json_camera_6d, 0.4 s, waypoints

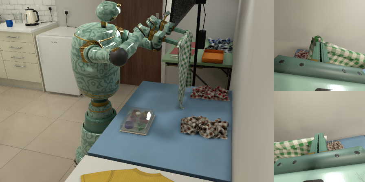R 216 -270 1483, 92 35 -16, -31 41 -86, 2. L 299 -382 1708, 92 34 -18, -31 40 -86, 2. Base. Camera 1638, -2 -90 -43
{"right": {"position": [0.216, -0.270, 1.483], "rotation": [0.232, -0.844, -0.483, -0.307, 0.408, -0.860], "gripper": 0.002}, "left": {"position": [0.299, -0.382, 1.708], "rotation": [0.221, -0.851, -0.476, -0.314, 0.400, -0.861], "gripper": 0.002}, "base": [0.000, 0.000, 0.000]}

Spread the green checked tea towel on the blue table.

{"right": {"position": [0.264, -0.276, 1.464], "rotation": [0.232, -0.844, -0.483, -0.308, 0.407, -0.860], "gripper": 0.000}, "left": {"position": [0.346, -0.387, 1.688], "rotation": [0.219, -0.852, -0.476, -0.315, 0.400, -0.861], "gripper": 0.000}, "base": [0.000, 0.000, 0.000]}
